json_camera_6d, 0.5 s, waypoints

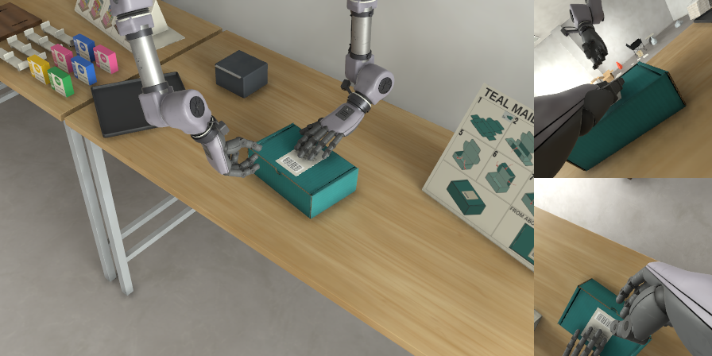R -29 -46 1447, 80 -2 60, -23 91 34, 18, tips 14 23 124, 22 65 125, 5 48 127, -11 40 66, -27 38 59. L 149 -71 1648, -22 83 51, 73 -21 65, 27, tips 56 -104 74, 30 -141 99, 5 -151 104, -20 -143 100, -44 -122 86. Base. Camera 1915, 0 -74 -67
{"right": {"position": [-0.029, -0.046, 1.447], "rotation": [0.551, 0.414, -0.725, -0.231, 0.910, 0.344], "gripper": 0.018, "thumb": [0.014, 0.023, 0.124], "index": [0.022, 0.065, 0.125], "middle": [0.005, 0.048, 0.127], "ring": [-0.011, 0.040, 0.066], "little": [-0.027, 0.038, 0.059]}, "left": {"position": [0.149, -0.071, 1.648], "rotation": [-0.647, -0.514, 0.563, 0.730, -0.206, 0.652], "gripper": 0.027, "thumb": [0.056, -0.104, 0.074], "index": [0.030, -0.141, 0.099], "middle": [0.005, -0.151, 0.104], "ring": [-0.020, -0.143, 0.100], "little": [-0.044, -0.122, 0.086]}, "base": [0.000, 0.000, 0.000]}

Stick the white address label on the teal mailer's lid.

{"right": {"position": [-0.029, -0.046, 1.446], "rotation": [0.550, 0.414, -0.725, -0.231, 0.910, 0.344], "gripper": 0.019, "thumb": [0.014, 0.023, 0.124], "index": [0.022, 0.065, 0.125], "middle": [0.005, 0.047, 0.127], "ring": [-0.012, 0.040, 0.066], "little": [-0.027, 0.038, 0.060]}, "left": {"position": [0.121, -0.051, 1.634], "rotation": [-0.649, -0.513, 0.562, 0.731, -0.213, 0.649], "gripper": 0.029, "thumb": [0.056, -0.104, 0.074], "index": [0.030, -0.143, 0.097], "middle": [0.005, -0.153, 0.103], "ring": [-0.020, -0.145, 0.097], "little": [-0.044, -0.121, 0.085]}, "base": [0.000, 0.000, 0.000]}
